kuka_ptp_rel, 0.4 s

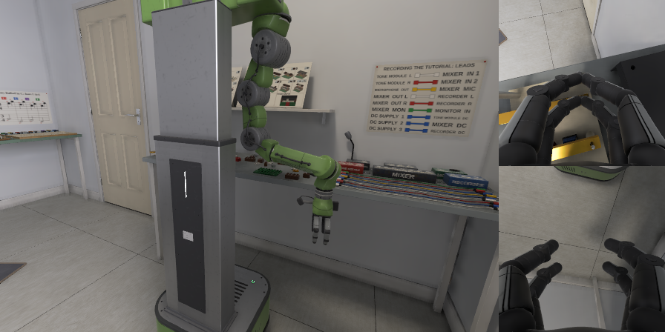R joints 101 -25 18 89 150 99 36, 36 -434 660, 0 0 -100, 98 22 0, 60, tips 18 -38 147, 18 38 147, -18 38 147, -18 -38 147. L joints 42 8 51 35 139 76 -75, 485 667 863, 15 55 -82, 96 -27 0, 0, tips 18 6 146, 18 -7 147, -18 -7 147, -18 5 147. Torso joints 726. Base. Camera -769 -522 1107, 88 41 -24, 43 -90 2

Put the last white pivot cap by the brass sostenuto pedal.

R: PTP_REL {A1 -0.07, A2 -0.04, A3 -0.05, A4 0.02, A5 0.04, A6 -0.14, A7 0.13}
L: PTP_REL {A1 -3.55, A2 -5.96, A3 4.71, A4 3.93, A5 -0.34, A6 2.54, A7 -2.74}
L: GRIP(10.2)
L: SET_thumb({thumb_x 0.0, thumb_y 13.7, thumb_z 1.1})
L: SET_index({index_x 0.0, index_y -13.6, index_z 1.7})
L: SET_middle({middle_x 0.0, middle_y -14.6, middle_z 1.4})
L: SET_ring({ring_x 0.0, ring_y 16.1, ring_z 1.8})
